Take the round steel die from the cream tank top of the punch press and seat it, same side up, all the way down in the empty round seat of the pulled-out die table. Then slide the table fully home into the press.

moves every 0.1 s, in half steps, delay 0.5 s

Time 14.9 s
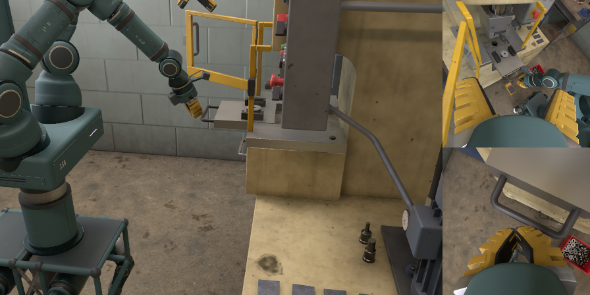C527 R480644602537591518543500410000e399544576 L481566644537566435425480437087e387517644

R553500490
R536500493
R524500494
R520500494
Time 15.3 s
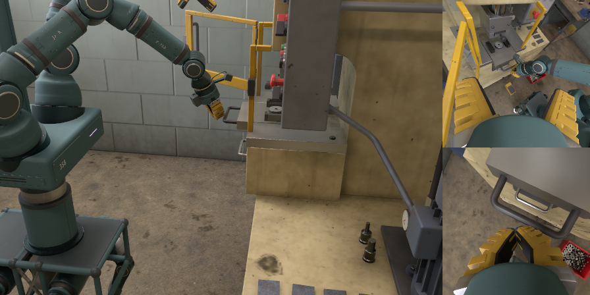C527 R498644599537591518544500410000e410553574 L481566644537566434425480437087e387517643

R520500494
R520500494
R522500494
R520500494
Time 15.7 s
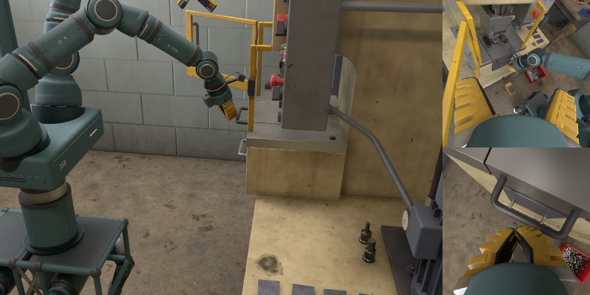C527 R506644598537591518543500410000e416559573 L481566644537566434425480437087e387517644

R520500494
hold
hold
R496498498
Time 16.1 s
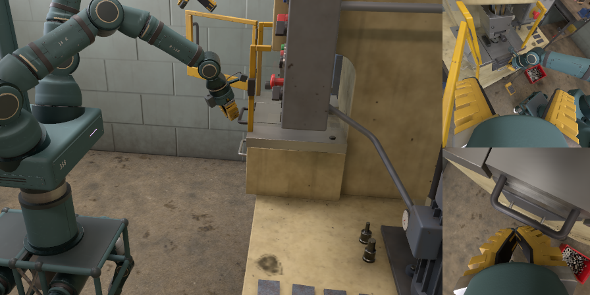C527 R508644598537591518543500410000e417560572 L481566644537566434425480437087e387517643

R470492504500500496540
R435472511500498498540
R415450515500498500540
R419430514500500500540
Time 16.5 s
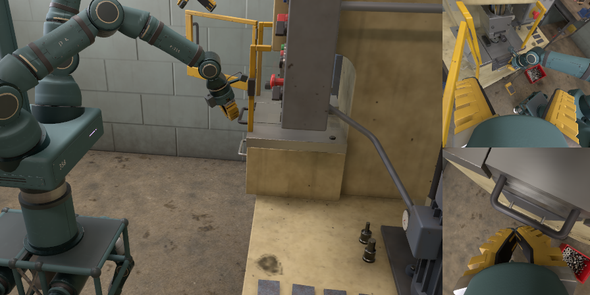C527 R508644598537591518543501410000e417560572 L481566644537566434425480437087e387517643

R437424509500500500540
R456436505500500502540
R470454504500500502540
R484478503
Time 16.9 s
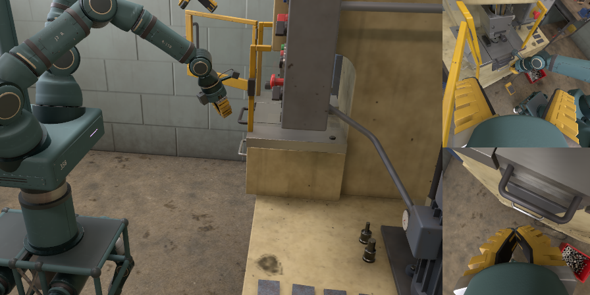C527 R499640599538591518544500410000e412554573 L481566644537566434425480438087e387517644

hold
R500500500
hold
hold
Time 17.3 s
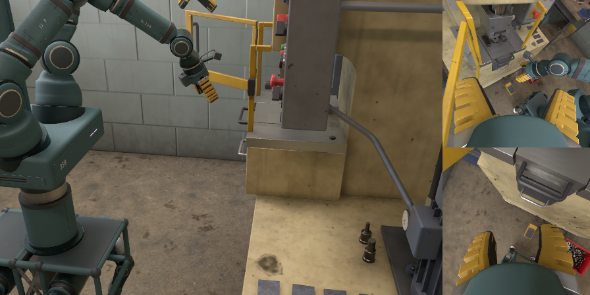C527 R487626601538590519544500410076e398540573 L481566644537566434425480437087e387517644

hold
hold
hold
hold
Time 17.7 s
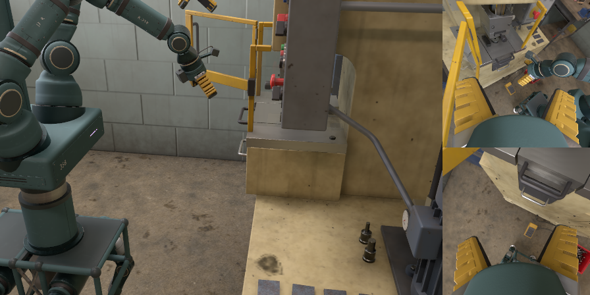C527 R485624601538591519544500410087e396539573 L481566644537566434425480437087e387517643

hold
hold
hold
hold
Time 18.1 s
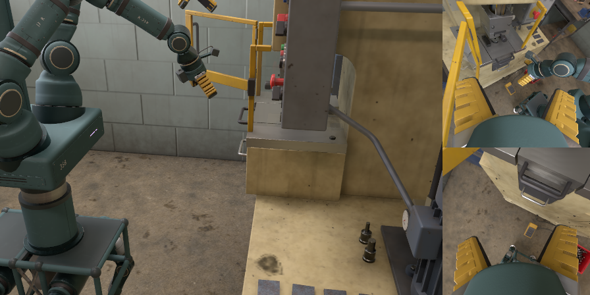C527 R485624601538591519544500410087e396539573 L481566644537566434425480437087e387517643

hold
hold
hold
hold
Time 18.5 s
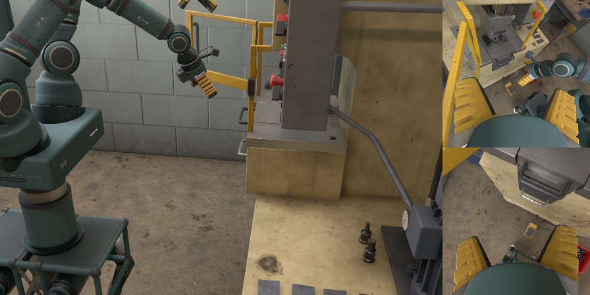C527 R485624601538591519544500410087e396539573 L481566644537566434425480437087e387517643

done
